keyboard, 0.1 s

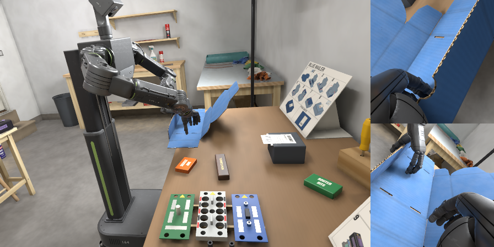R -22 418 980, 4 99 12, 35 -13 93, 63, tips 13 0 105, 17 73 106, 3 78 105, -10 78 102, -24 81 89. L -84 481 1233, -8 100 5, -85 -10 53, 74, tips 13 3 105, 17 -81 106, 3 -85 104, -10 -77 102, -24 -78 90. Base. Camera 1360, -4 38 93, 100 10 0

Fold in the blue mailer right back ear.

R> d14 f6 s10 i2 e1 l1 x16 thumb 0 3 0 index 0 -1 0 little 0 -5 1 L> x6 index 0 2 0
